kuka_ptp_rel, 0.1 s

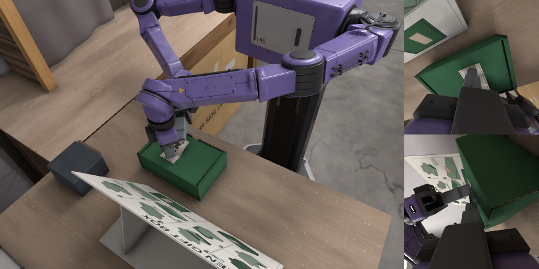R joints 80 59 71 123 153 -34 -141, 534 -68 88, 75 63 -18, -22 -2 -98, 0. L joints 95 -9 79 41 -45 -104 51, 593 -57 83, 0 0 -100, -50 -87 0, 0. Torso joints 771. Camera 907 373 737, -48 -46 -75, -63 77 -6

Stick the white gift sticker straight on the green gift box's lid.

R: PTP_REL {A1 0.17, A2 0.05, A3 -0.03, A4 0.02, A5 0.14, A6 0.10, A7 -0.05}
R: GRIP(9.3)
L: PTP_REL {A1 -0.06, A2 -0.17, A3 0.00, A4 -0.32, A5 0.02, A6 -0.06, A7 -0.12}
L: GRIP(0.2)
